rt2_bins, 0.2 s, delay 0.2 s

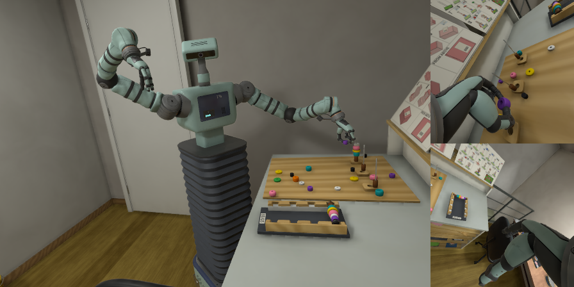R 339 -421 513, 0 0 -100, 100 0 0, 81, tips 13 -10 103, 18 89 104, 3 90 105. L 556 402 128, -1 0 -100, -100 1 1, 9, tips 15 -23 91, 15 -53 92, 5 -37 54. Base. Camera 1289 -704 565, -84 47 -29, 52 85 -13

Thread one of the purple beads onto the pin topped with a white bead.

0 128 128 128 128 128 128 0 128 128 128 128 128 128 128 128 128 131 143 131 128 128 128 255 128 128 128 128 128 128 128 128 128 128 128 128
